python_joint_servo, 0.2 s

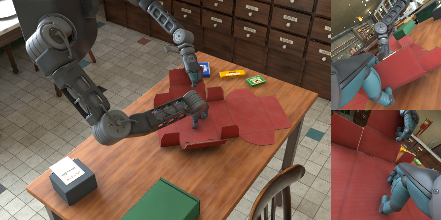R joints 41 26 -69 82 70 -48 -39, 488 -6 798, 1 1 -100, 19 98 1, 24, tips 14 20 106, 17 74 106, 6 44 73, -10 40 65. L joints 28 58 -60 108 91 -27 -46, 448 137 877, 13 -28 -95, -39 87 -31, 30, tips 17 -15 107, 16 -77 107, 6 -44 74, -10 -41 67. Torso joints 425. Base. Camera 597 -1230 1914, -15 75 -65, 99 16 -5
right.servo_j([0.712, 0.462, -1.208, 1.424, 1.228, -0.832, -0.676])
right.gripper.move(0.024)
right.move_thumb(0.014, 0.020, 0.106)
right.move_index(0.017, 0.074, 0.106)
right.move_middle(0.006, 0.044, 0.073)
right.move_ring(-0.010, 0.040, 0.065)
left.servo_j([0.484, 1.015, -1.040, 1.890, 1.584, -0.476, -0.799])
left.gripper.move(0.030)
left.move_thumb(0.017, -0.015, 0.107)
left.move_index(0.016, -0.077, 0.107)
left.move_middle(0.006, -0.044, 0.074)
left.move_ring(-0.010, -0.041, 0.067)
torso.move(0.425)
base.move(0.000, 0.000, 0.000)

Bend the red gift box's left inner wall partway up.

right.servo_j([0.691, 0.464, -1.212, 1.410, 1.243, -0.814, -0.703])
right.gripper.move(0.026)
right.move_thumb(0.016, 0.018, 0.107)
right.move_index(0.016, 0.076, 0.108)
right.move_middle(0.006, 0.044, 0.074)
left.servo_j([0.514, 0.934, -1.063, 1.879, 1.482, -0.466, -0.692])
left.gripper.move(0.025)
left.move_thumb(0.017, -0.020, 0.105)
left.move_index(0.016, -0.076, 0.108)
left.move_ring(-0.009, -0.039, 0.067)
torso.move(0.423)
base.move(0.000, 0.000, -0.001)
